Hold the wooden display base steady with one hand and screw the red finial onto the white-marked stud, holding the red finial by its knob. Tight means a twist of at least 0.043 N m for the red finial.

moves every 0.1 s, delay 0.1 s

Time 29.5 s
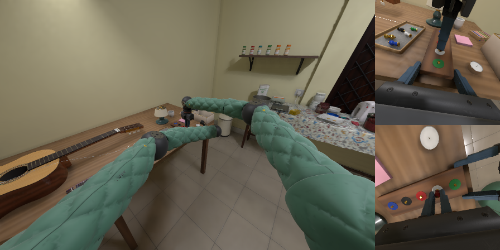C530 R500638475500600500557500418014e579560377 L511644466431542559566500575080e467580343

R500498499500556499500
R500498498500557499500
R500498498500558500500
R500498498500558500500
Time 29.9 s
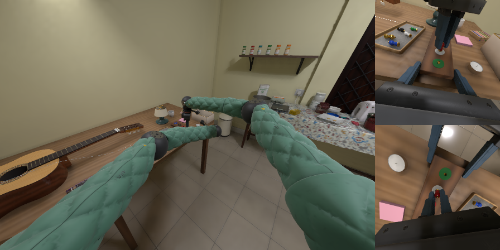C530 R500638475500600500481500402014e578558377 L511643466431542559566500575080e467580343

R500498498500557500500e487504503
R500498498500558500500
R500498498500556500500
R500498498500557500500
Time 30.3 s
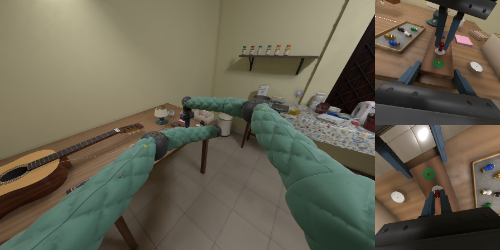C530 R500638475500600500415500447014e578558377 L511644465431542559565500576080e467580343

R499498498500558500500
R499498498500559500500
R499498498499558500500e484503502
R499498498499558500500
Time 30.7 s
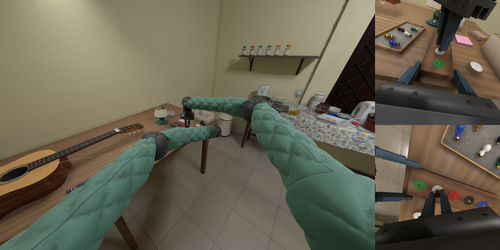C530 R500638475500600501403500525014e578557377 L511644465431542559565500576080e467580343

R499498498500557500500
R500498498500558499500
R500498498500557500500
R499498498500557500500
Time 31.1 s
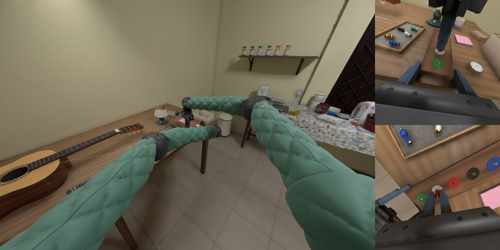C530 R500639475500600500452500588014e577555377 L511645465431542559565500576080e468581343

R499498499500557500500
R499498499500555500500e482499502
R499498499500537500500
R499498499500516500500
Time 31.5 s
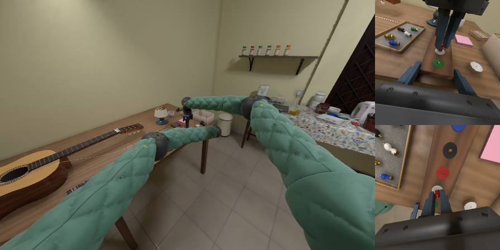C530 R500639475500600500530500596014e576552377 L511644466431542559565500576080e467581343

hold
hold
R499498499500499500510
R499498499500499500508
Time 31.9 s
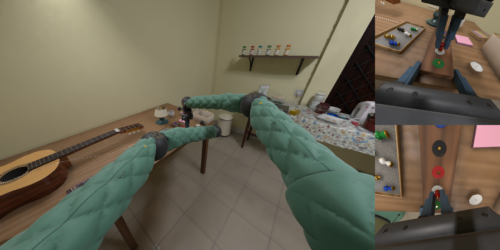C530 R500638475500600500543500590014e575551377 L511644466431542559565500576080e467580343

hold
hold
R500498498500498500500
R500498498500480500500e492518502
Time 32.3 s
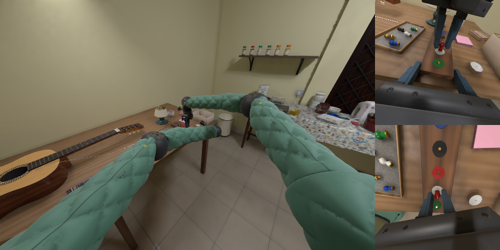C530 R500638475500600500542500591022e575551377 L511644466431542559565500576080e467580343

R500498498500458500500e495524501
R500499498500445500500
R500498499500443500500
R500498499501442500500
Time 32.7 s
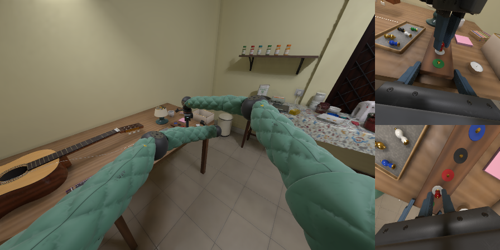C530 R500638475500600500485500599022e577554377 L511644466431542559565500576080e467580343

R500499499501443500500
R500498499500442500500
R499497498500444500500
R499498498500443500500
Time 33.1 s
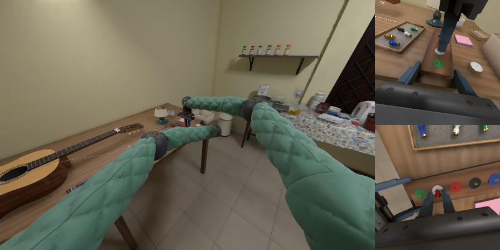C530 R500638475500600500418500557022e577556377 L511644466431542559565500576080e467580343

R499499499500443500500
R499498499500442500500
R499498498501443500500e488508503
R500498498501442500500
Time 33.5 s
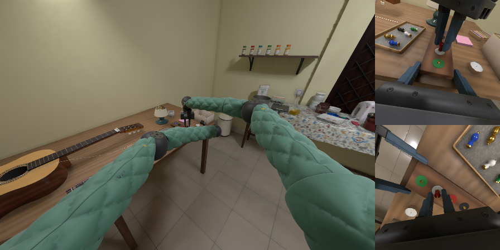C530 R500638475500600500402500479022e578558377 L511644466431542559565500576080e467580343

R499497499500442500500
R500499499500442500500
R499498499500442500500
R500498498500442500500
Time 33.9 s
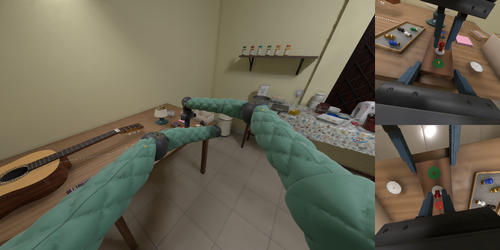C530 R500639475500600500448500415022e578560377 L511644466431542559565500576080e468580343

R499498498500442500500
R500498499501443500500
R499498499501442500500
R500499499500442500500
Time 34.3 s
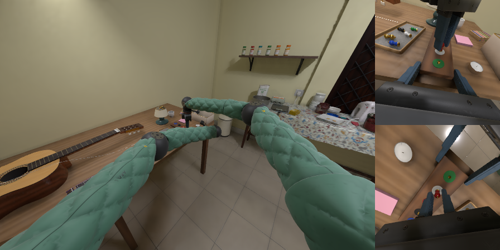C530 R500639475500600500527500404022e579561377 L511644466431542559565500576080e468580343

R500498498500442499500
R500498498500442499500e487508502
R499497498500442500500
R499498499500442500500
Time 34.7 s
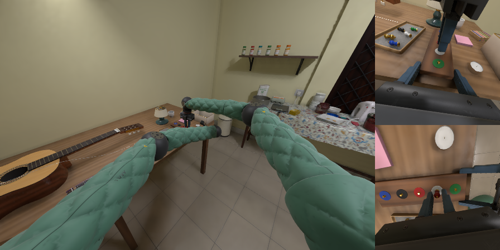C530 R500638475500600500589500454022e579562377 L511644466431542559565500576080e467580343

R500498499500443500500
R500498499500454500500
R500498499500475500500
hold
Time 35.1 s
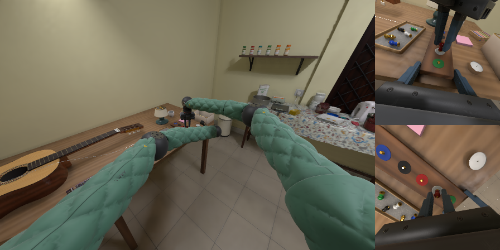C530 R500638475500600500598500522022e579563377 L511644466431542559565500576080e467580343

hold
hold
R499498499500501500488
hold
hold
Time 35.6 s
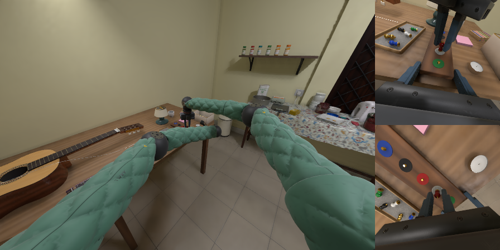C530 R500638475500600500597500524016e579563377 L511644466431542559565500576080e467580343

hold
R500498498500512500500
R500498498500533500496e488504502
R500498498500550499504
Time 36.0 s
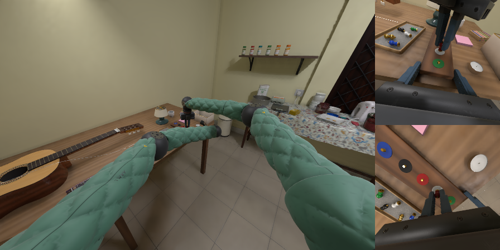C530 R500638475500600500598500518013e579563377 L511644466431542559566500576080e467580343

R500498498500557499500
R500498499500557500500
R500498498500558500500
R500498498500557500500
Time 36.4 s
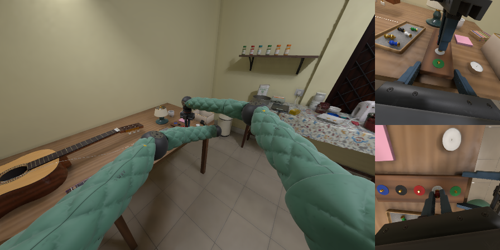C530 R500638475500600500584500446013e579561377 L511643466431542559565500576080e467580343

R500498498500557500500
R500498499500558500500e485503503
R500498499500558499500
R500498499500558499500
